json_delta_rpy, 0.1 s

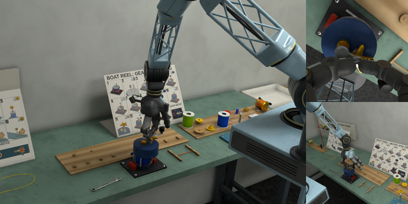R 615 150 136, 0 0 -100, 43 -90 0, 3, tips 0 -14 158, 30 110 168, 0 12 160, -30 110 168. Base. Camera -475 1153 926, 68 -62 -40, -65 -75 7

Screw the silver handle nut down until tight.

{"arm": {"grip": 0.00, "thumb": {"thumb_x": 0.0, "thumb_y": -7.0, "thumb_z": 4.0}, "middle": {"middle_x": 0.0, "middle_y": 11.5, "middle_z": 6.6}, "ring": {"ring_x": 0.0, "ring_y": 1.7, "ring_z": -1.5}}}
